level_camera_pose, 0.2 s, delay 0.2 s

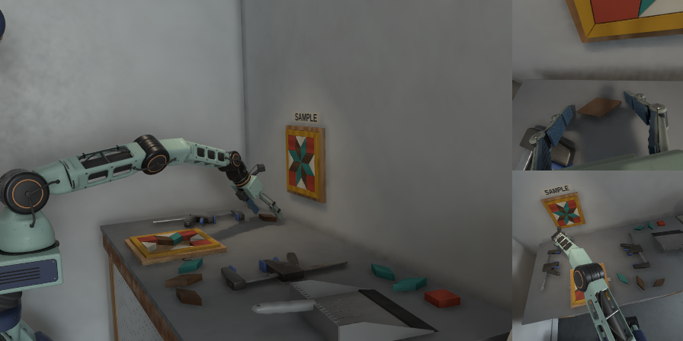R 28 443 1948, 46 76 45, 69 2 -73, 113. Base. Camera 472, 0 14 99, 100 3 0
R507611737546576545569502427113 B500500500

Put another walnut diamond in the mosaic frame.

R507611737546576545569502427090
